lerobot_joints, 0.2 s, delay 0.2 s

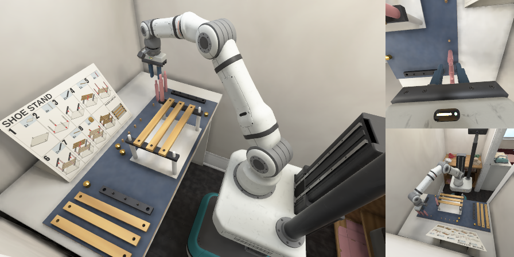R joints 28 42 66 0 71 63, 646 -306 1035, 0 0 -100, 100 -1 0, 31. Torso joints 503. Base. Camera 198 428 1572, 20 -64 -74, -93 -35 6
{"j1.pos": 27.6, "j2.pos": 42.4, "j3.pos": 66.4, "j4.pos": 0.1, "j5.pos": 71.1, "j6.pos": 63.1, "grip.pos": 28, "t1.pos": 502.7, "forward.pos": 0.0, "left.pos": 0.0, "turn_left.pos": 0.0}

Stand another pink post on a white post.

{"j1.pos": 27.7, "j2.pos": 43.1, "j3.pos": 66.1, "j4.pos": 0.0, "j5.pos": 70.6, "j6.pos": 63.0, "grip.pos": 28, "t1.pos": 502.7, "forward.pos": 0.1, "left.pos": 0.0, "turn_left.pos": 0.0}
